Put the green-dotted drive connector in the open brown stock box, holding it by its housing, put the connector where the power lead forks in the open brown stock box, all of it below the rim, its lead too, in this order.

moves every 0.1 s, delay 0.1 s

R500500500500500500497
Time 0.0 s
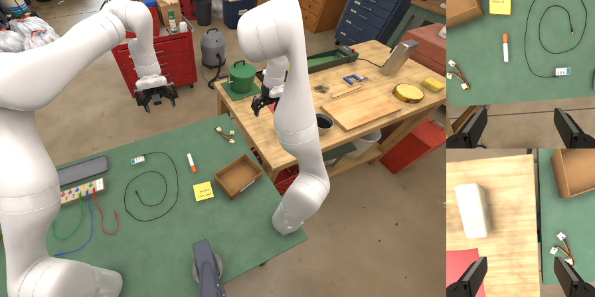C553 R550655415500600500406500467085e525542348 L443633397500600500406500467085e414552324

R496502502500501500500
R489505504500502500488
R478509508500504500500
R468513512500507500490
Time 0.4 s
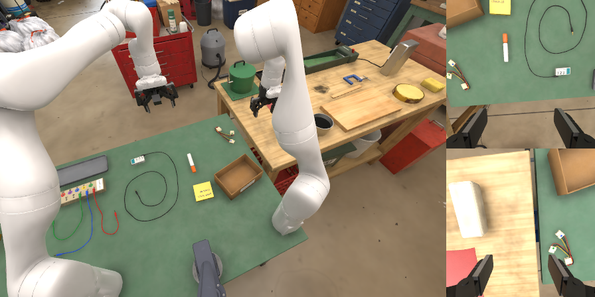C553 R545657417500600500405500470073e521544350 L443633397500600500406500467085e414552324

R461519514500508500500
R458524516500510500488
R458528516500511500500
R461534515500510500491
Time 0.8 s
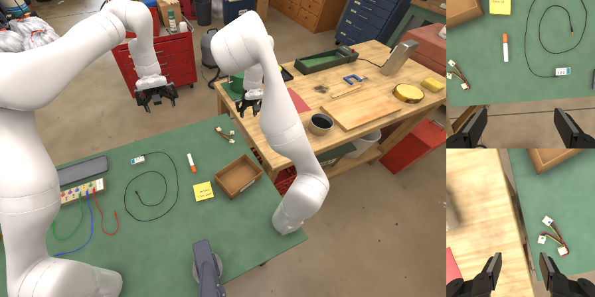C553 R527668423500600499401500485051e508554355 L443633397500600500406500467085e414552324

R467536513501510501500
R475535509501509501500
R484528506501507501497
R491520504501504500500
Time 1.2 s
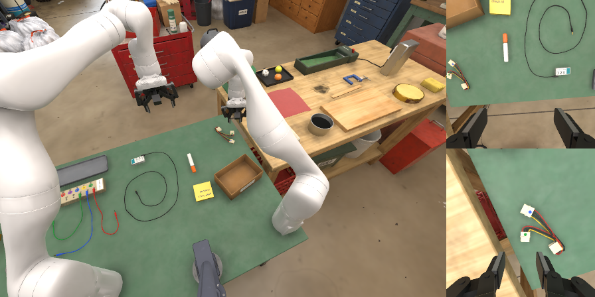C553 R515682427500600500400500498040e499565360 L443633397500600500406500467085e414552324

R496510503501502500500
hold
R500500500500500501500
hold
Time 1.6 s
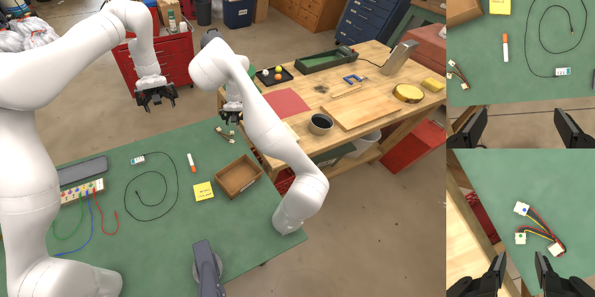C553 R514685428500600500400500500040e498567361 L443633397500600500406500467085e414552324

R501499500500500500497
R501504500
R500511500
R501519499500500500497
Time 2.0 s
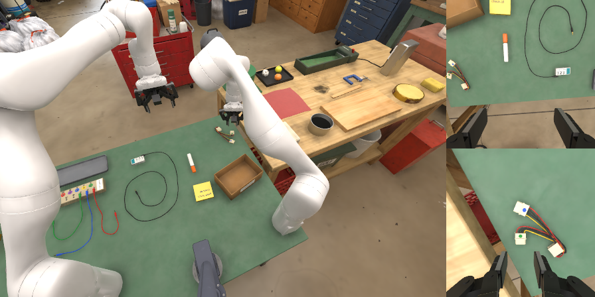C553 R514687428500600500400500500037e497568362 L443633397500600500406500467085e414552324

R501522499
R501521499
R500518499
R501514500
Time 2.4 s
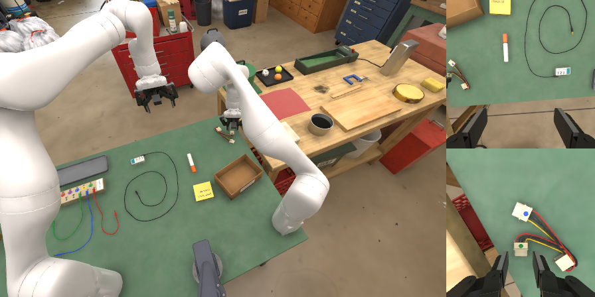C553 R515696428500600500400500500034e496572365 L443633397500600500406500467085e414552324

R500512500
R500508500
R500504500
hold
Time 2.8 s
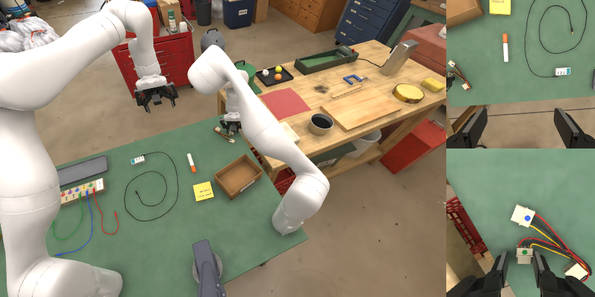C553 R515700428500600500400500500034e495574367 L443633397500600500406500467085e414552324

R500500500500500500481
hold
hold
hold
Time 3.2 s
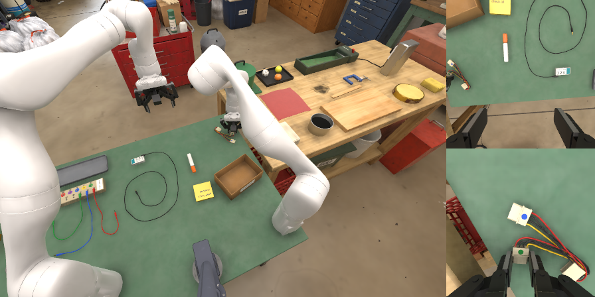C553 R515700428500600500400500500022e495574367 L443633397500600500406500467085e414552324

hold
hold
R500493500500500500490
R500485499
R499475497500497500500
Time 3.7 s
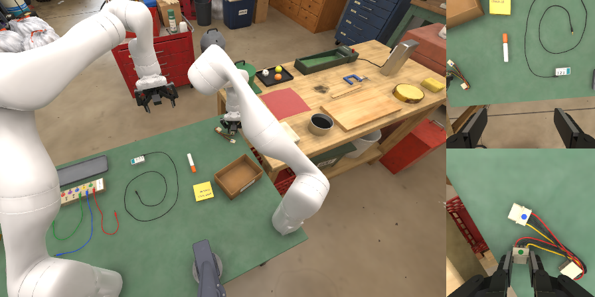C553 R515697428500600501400500500022e496572365 L443633397500600500406500467085e414552324

R499469493499492500500
R499460491500489500500
R499455488500487500500
R499451487500486500500
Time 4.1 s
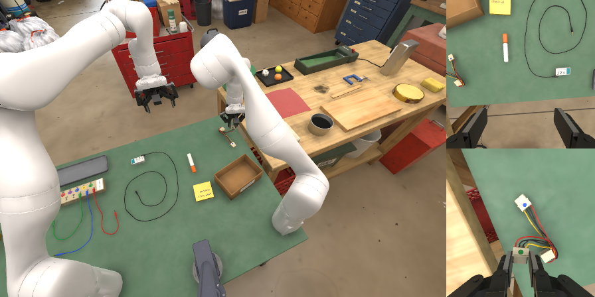C553 R514680423499600501401499484022e501560357 L443633397500600500406500467085e414552324

R499450487499486499500
R499450487499486499500
R498450487499486499500
R498451484499485500500
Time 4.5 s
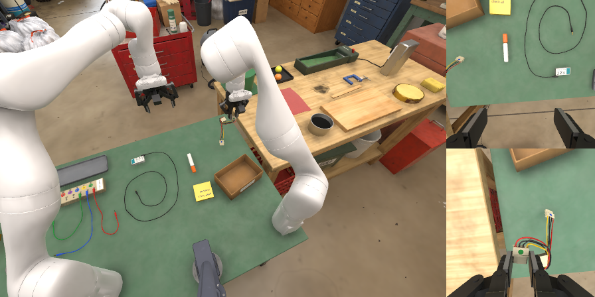C553 R514658418500600501407500464022e509548345 L443633397500600500406500467085e414552324

R498454478499484500500
R497460470500483499500
R496466463500482499500
R495476457500483499500
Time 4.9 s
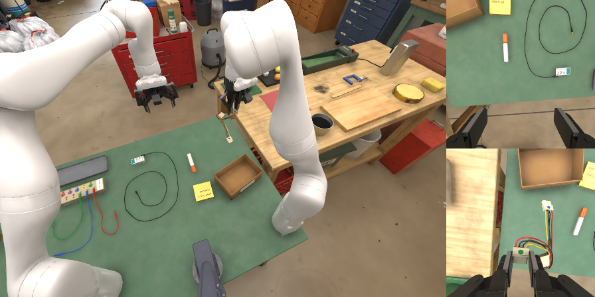C553 R513639403499600501421500438022e522537330 L443633397500600500406500467085e414552324

R495485452499484499500
R495493448499484499500
R495498448499485500500
R495500448500486500500
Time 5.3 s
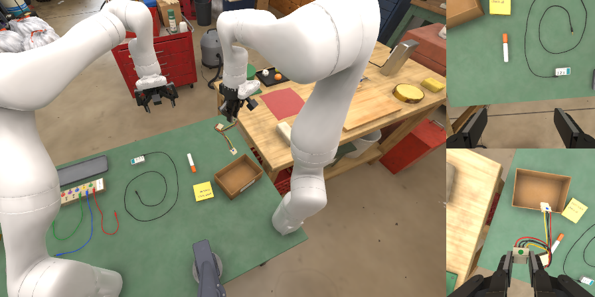C553 R511636383499600500436500424022e541529315 L443633397500600500406500467085e414552324

R495500448500486500500
R495500450500486499500
R495499452499487499500
R496499460499489500500
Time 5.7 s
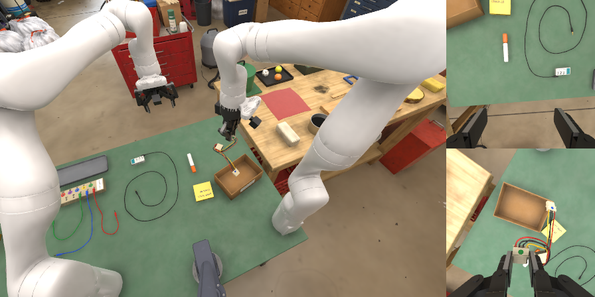C553 R509636361500600501453500412022e565527313 L443633397500600500406500467085e414552324

R497500468499491500500
R498500477499494500500
R499500486500496500500
R500500493
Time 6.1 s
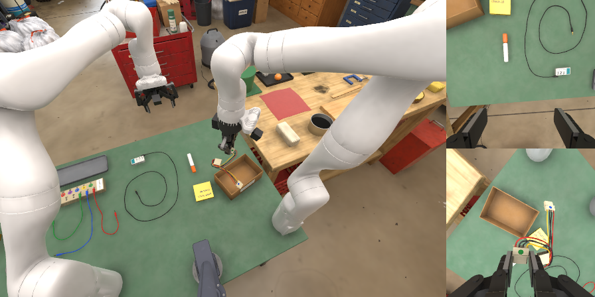C553 R508636351500600500462500407022e573527315 L443633397500600500406500467085e414552324

hold
R500500500499500500500
hold
hold
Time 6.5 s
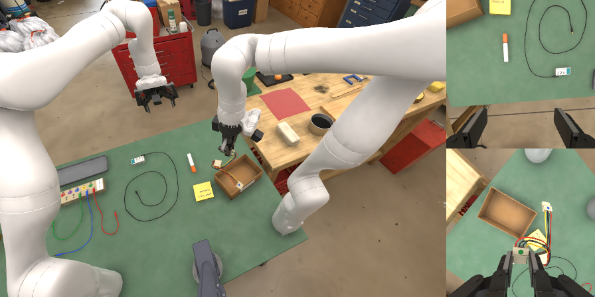C553 R508636350500600500462500407022e573527315 L443633397500600500406500467085e414552324

hold
hold
R496506503500496500500
R492512506500492500500
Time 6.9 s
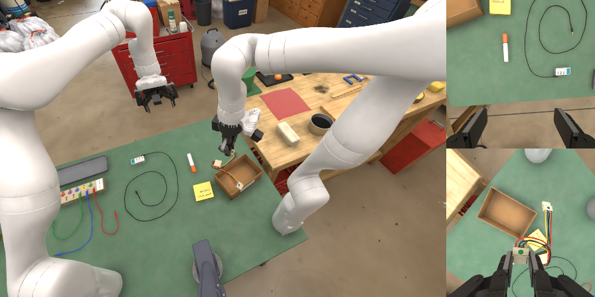C553 R507637351499600500465500406022e571527315 L443633397500600500406500467085e414552324

R490517508500490499500
R489519510500489500500
R488521510500488501500
R488524511501487501500
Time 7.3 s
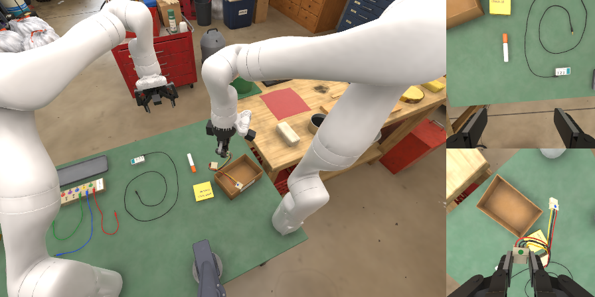C553 R503645354500600499481499402022e556527312 L443633397500600500406500467085e414552324

R489528511501486500500e464504501
R491533508500489500500e466505506
R495538503500495501500
R499540500
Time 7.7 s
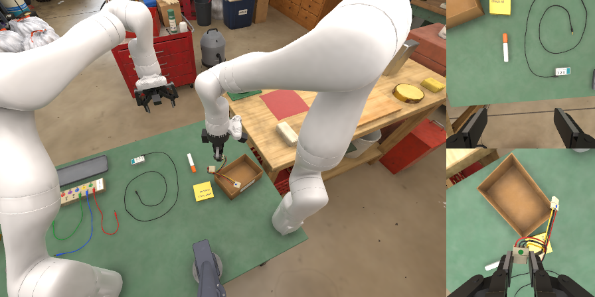C553 R499660358501600500496500400022e539530313 L443633397500600500406500467085e414552324

R501539498
R501531498
R501521498
R501512499
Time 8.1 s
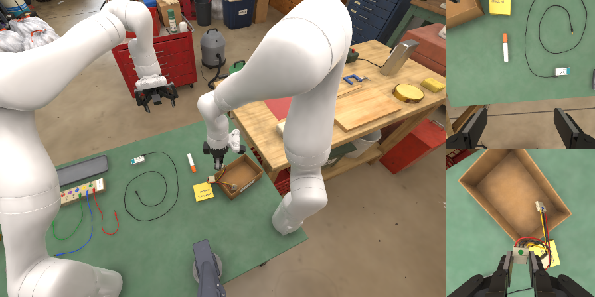C553 R499674357500600500496500400022e528533316 L443633397500600500406500467085e414552324

hold
R500500499
hold
hold
